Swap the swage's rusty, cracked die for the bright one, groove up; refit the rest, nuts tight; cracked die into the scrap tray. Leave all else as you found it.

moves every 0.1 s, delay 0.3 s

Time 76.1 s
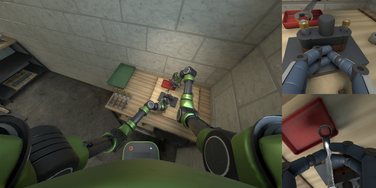C558 R579686394502600501571499430004t500489628i512509631m488509631e568639298 L561698357560544566574500433000t500505644i512497646m488497644e460651268 E500558

R496500498
R496500496
R497500494
R497500493
R496500492
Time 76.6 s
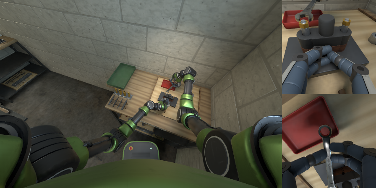C558 R579686394502600501573499432004t500489628i512509631m488509631e567639298 L561698357560544566574500433000t500505644i512497646m488497644e460651268 E500558

R496500492
R497500494
hold
hold
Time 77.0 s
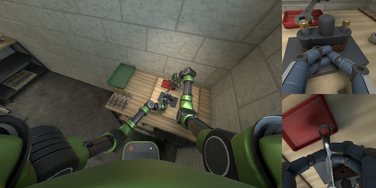C558 R578686392502600501574499432004t500488629i512509631m488509631e567640296 L561698357560544566574500433000t500505644i512497646m488497644e460651268 E500558

hold
hold
R497500502500496500500
R494500504500493500500
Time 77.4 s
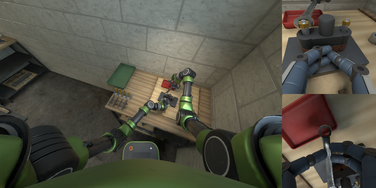C558 R577686390502600501574499433004t500488629i512509631m488509631e566641295 L561698357560544566574500433000t500505644i512497646m488497644e461651268 E500558

R492500507500489500500
R491500507500488501500
R490500507500488501500
R489499508500488500500
R490500506500491500500
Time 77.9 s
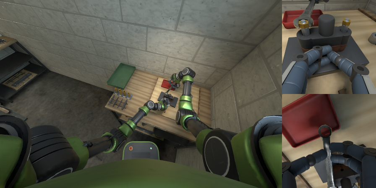C558 R575686391502600502577499437004t500489628i512509631m488509631e566640296 L561698357560544566574500433000t500505644i512497646m488497644e460651268 E500558

hold
Lm500499502
hold
hold
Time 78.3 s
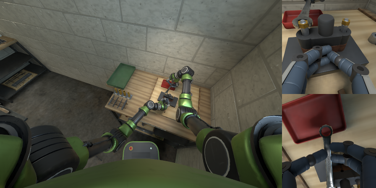C558 R573686393502600502584499446004t500489628i512510631m488509631e566638300 L560698357560545566574501433000t500505644i512497646m488496644e460651268 E500558

R493500504500493500500
R488500507500487500500
R483499508500482500500
R481499508500480500500
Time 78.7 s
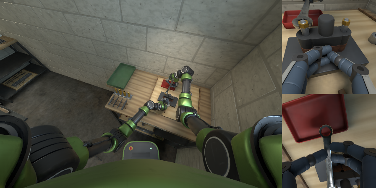C558 R572686394502600502585499448004t500489628i512510631m488509631e566638300 L560698357560545566574501433000t500505644i512497646m488496644e460651268 E500558

R480499508500480500500
R480500506500480500500
R480500505500480500500
R482500504500481500500
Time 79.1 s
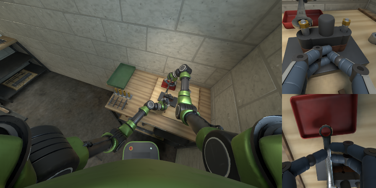C558 R568686396502600502593499463004t500489628i512510631m488509631e565635303 L561698357560545566574500433000t500505644i512497646m488497644e460651268 E500558

hold
R496500501500496500500
R500500505
R501500510
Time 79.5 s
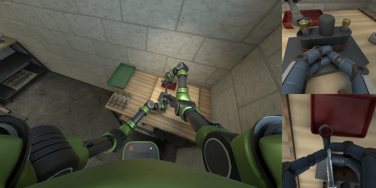C558 R562686397501600502599499483004t500489628i512509631m488509631e564632308 L561698357560544566574500433000t500505644i512497646m488497644e460651267 E500558

R500499515
R499499516
R499500512
hold
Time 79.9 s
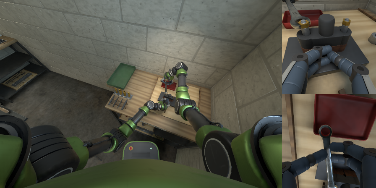C558 R561686399501600502599499485004t500489628i512509631m488509631e564630310 L561698357560544566574500433000t500505644i512497646m488497644e460651268 E500558

Rt500516489i500484488
hold
hold
R505490496500501500500
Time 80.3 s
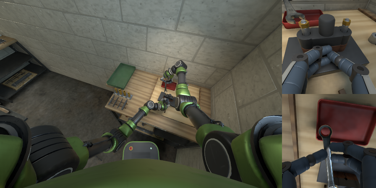C558 R561686402501600502599499485004t500489628i512509631m488509631e564626313 L561698357560544566574500433000t500505644i512497646m488497644e461651267 E500558

R512480490500502500500
R526474480500504500500
R540475470501506501500t500517487i500485490
R550481462501507501500
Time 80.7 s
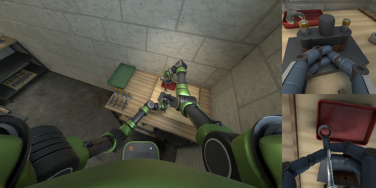C558 R562685402501600502599499484004t500488629i512509630m488509630e564626313 L561698357560544566574500433000t500505644i512497646m488497644e461651267 E500558

R555488458501508501500
R557498457501508500500
R556507458500508500500
R552521461500508500500
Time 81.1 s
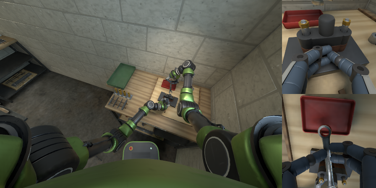C558 R573678393501600504598500478004t500488629i512509630m488509630e568632306 L561698357560544566574500433000t500505644i512497646m488497644e461651267 E500558

R547533465500507500500
R539547471501506500500
R530556477500505500500
R521559484
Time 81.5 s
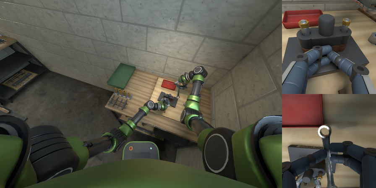C558 R590680381501600505595501470004t500488629i512509630m488509630e573639296 L561698357560544566574500433000t500505644i512497646m488497644e460651268 E500558

R514555489500502500500
R507543494
R503531497
R501517499
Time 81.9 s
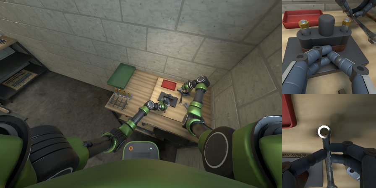C558 R600697374501600505594501465004t500488629i512509630m488509630e575642289 L561698357560544566574500433000t500505644i512497646m488497644e460651268 E500558

hold
R500503500
hold
hold
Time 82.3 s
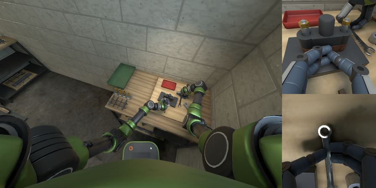C558 R601707372501600505593501464004t500488629i512508630m488509630e576643288 L561698357560544566574500433000t500505644i512497646m488497644e460651268 E500558

Rt500514490i500489493m500489494
Rt500505497i500496498m500496498
Rt500499500i500501500m500501500
Rt500497501i500502500m500502500
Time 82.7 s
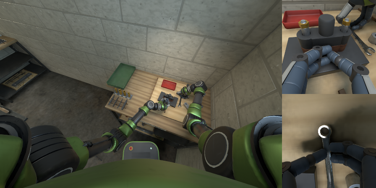C558 R601707373501600505593501464004t500488629i512509630m488509630e576642289 L561698357560544566574500433000t500505644i512497646m488497644e461651268 E500558

Rt500496501i500503500m500503500
Rt500495501i500505500m500505500
Rt500490500i500510500m500510500
Rt500493500
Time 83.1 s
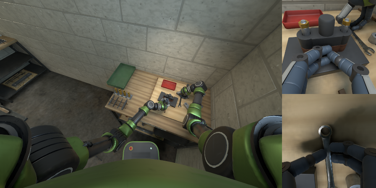C558 R601707373501600505593501464006t500487629i512510630m488510630e576643288 L561698357560544566574500433000t500505644i512497646m488497644e460651268 E500558

Rt500496500
hold
hold
hold
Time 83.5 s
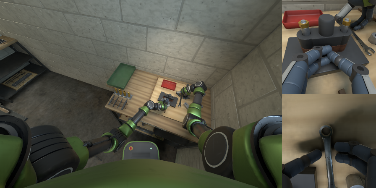C558 R601707373501600505593501464024t500478629i512519631m488519630e576643288 L561698357560545566574500433000t500505644i512497646m488497644e460651268 E500558

Lm500498502
hold
R500499500
R500494500
R500487500
R500478500
R500472500
R500471500
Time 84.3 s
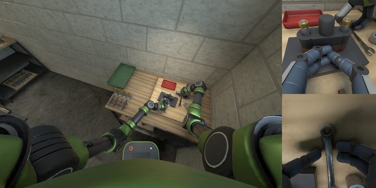C558 R601707372501600505593501464025t500478629i512520631m488520630e576643288 L561698357560544566574500433000t500505644i512497646m488497644e460651268 E500558

R500474500
R500482500
hold
hold
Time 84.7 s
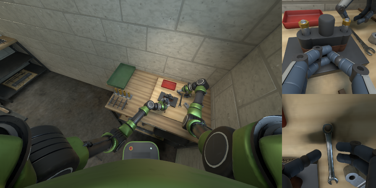C558 R601699372501600505593501464025t500478629i512520631m488520630e576643288 L561698357560544566574500433000t500505644i512497646m488497644e460651268 E500558

hold
hold
hold
Rt500494506i500506506m500506506
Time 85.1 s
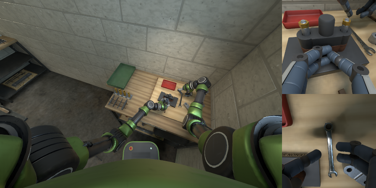C558 R601695372501600505593501464025t500478629i512520631m488520630e576643288 L561698357560544566574500433000t500505644i512497646m488497644e460651268 E500558

Rt500477516i500523515m500523515
Rt500459516i500541516m500541516
Rt500458510i500545509m500545509
hold
Rt500485498i500516498m500516498
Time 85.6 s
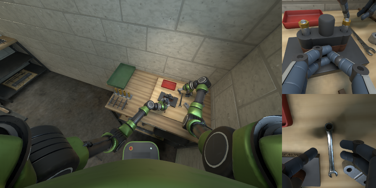C558 R601695372501600505593501464053t500464641i512534642m488534642e576643288 L561698357560544566574500433000t500505644i512497646m488497644e460651268 E500558

Rm500505499
hold
R499499500t500503500i500496500m500496500
R492494499500501500500t500512500i500488500m500488500
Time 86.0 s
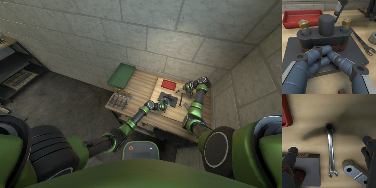C558 R601695372501600505593501464126t500427646i512573647m488573647e576643288 L561698357560544566574500433000t500505644i512497646m488497644e460651268 E500558

R481488499499502500500i500488500m500488500
R468480497499503500500t500510499i500489499m500489499
R457473497498504500500t500510499i500489499m500489499
R449468495498505501500t500503500i500498500m500498500
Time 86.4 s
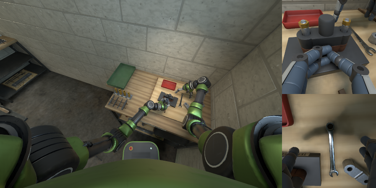C558 R600694372501600505593501464115t500434646i512565647m488565647e575643288 L561698357560544566574500433000t500505644i512497646m488497644e460651268 E500558

R445465495497505501500t500515501i500489501m500489501
R445466495497505501500t500503500i500497500m500497500
R448467496497505501500t500514500i500488500m500488500
R457473496498504501500t500497499i500501499m500501499
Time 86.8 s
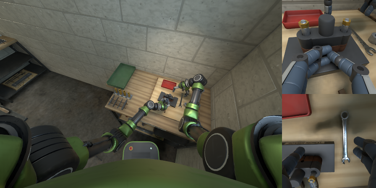C558 R587685371501600503592500460096t500443646i512556647m488556647e570646285 L561698357560544566574500433000t500505644i512497646m488497644e460651268 E500558

R468479497499503501500
R481488498499502501500i500505500m500505500
hold
R497498499
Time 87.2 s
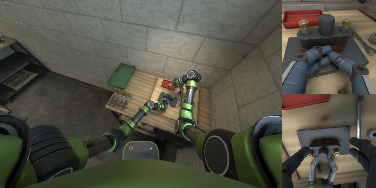C558 R571676370501600501589500455080t500451646i512548647m488548647e564647284 L561698357560544566574500433000t500505644i512497646m488497644e461651268 E500558

hold
hold
hold
R496505492
